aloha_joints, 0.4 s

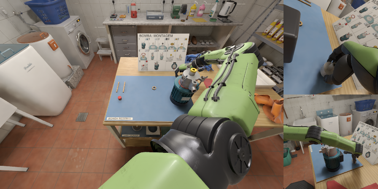R joints -52 100 51 50 86, 381 -655 51, 0 0 -100, 95 30 0, 33, tips 15 22 124, 24 70 125, 7 70 125, -10 42 56. Torso joints 651. Base. Head -38 52. Camera 109 -47 579, 48 -38 -79, -62 -79 0
[-0.916, 1.747, 0.896, 0.865, 1.504, 0.35, 0.015, 0.022, 0.124, 0.024, 0.070, 0.125, 0.007, 0.070, 0.125, -0.010, 0.042, 0.056, 0.651, 0.000, 0.000, 0.000, -0.666, 0.906]

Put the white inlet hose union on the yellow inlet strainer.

[-0.916, 1.746, 0.899, 0.862, 1.503, 0.20, 0.016, 0.034, 0.122, 0.024, 0.065, 0.124, 0.006, 0.064, 0.123, -0.010, 0.041, 0.057, 0.699, 0.000, 0.000, 0.000, -0.665, 0.906]
